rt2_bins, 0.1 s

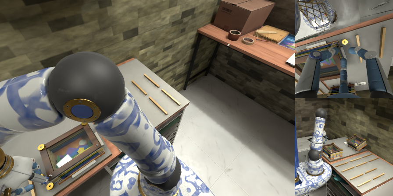R 304 329 121, -1 0 -100, 73 69 -1, 30, tips 0 -23 147, 20 11 146, -20 11 146. Base. Camera 0 103 662, 50 -40 -77, -63 -78 0

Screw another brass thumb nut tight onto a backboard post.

0 127 129 113 128 129 131 201 128 128 128 128 128 128 128 128 128 128 128 128
